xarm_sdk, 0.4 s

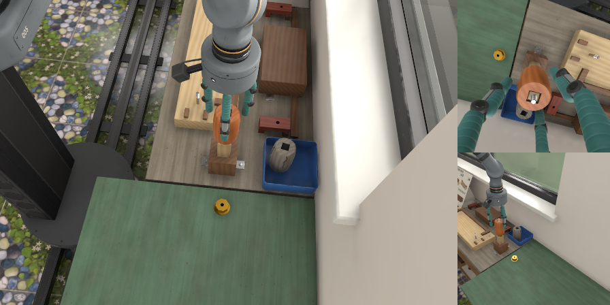R 554 -84 211, 1 0 -100, -87 50 -1, 74. Base. Camera 564 -538 872, 0 49 -87, 99 9 5
arm.set_servo_cartesian([554.3, -84.1, 211.1, -179.5, 0.1, -119.9])
arm.set_gripper_position(493)
base.move(0.0, 0.0, 0.0)

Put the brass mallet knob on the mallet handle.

arm.set_servo_cartesian([557.4, -128.6, 268.6, -179.7, 0.2, -112.6])
base.move(0.0, 0.1, 0.0)
